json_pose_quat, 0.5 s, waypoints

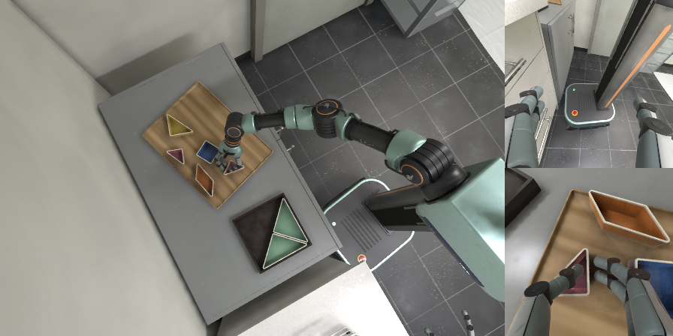R 452 -626 34, 42 27 -87, 49 -87 -3, 14, tips 0 -16 145, 12 15 147, -12 15 146. L 165 328 50, -21 -82 -53, -98 16 14, 126, tips 0 75 145, 12 -74 147, -12 -74 147. Base. Camera 520 -378 1393, -11 -13 -99, -79 61 0
{"right": {"position": [0.452, -0.626, 0.034], "rotation": [0.079, -0.935, -0.241, -0.247], "gripper": 0.014, "thumb": [0.000, -0.016, 0.145], "index": [0.012, 0.015, 0.147], "middle": [-0.012, 0.015, 0.146]}, "left": {"position": [0.165, 0.328, 0.050], "rotation": [0.406, 0.592, -0.644, 0.265], "gripper": 0.126, "thumb": [0.000, 0.075, 0.145], "index": [0.012, -0.074, 0.147], "middle": [-0.012, -0.074, 0.147]}, "base": [0.000, 0.000, 0.000]}

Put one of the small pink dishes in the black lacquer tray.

{"right": {"position": [0.451, -0.626, 0.032], "gripper": 0.001, "thumb": [0.000, -0.009, 0.145], "index": [0.012, 0.007, 0.147], "middle": [-0.012, 0.009, 0.146]}, "left": {"position": [0.165, 0.327, 0.050]}}
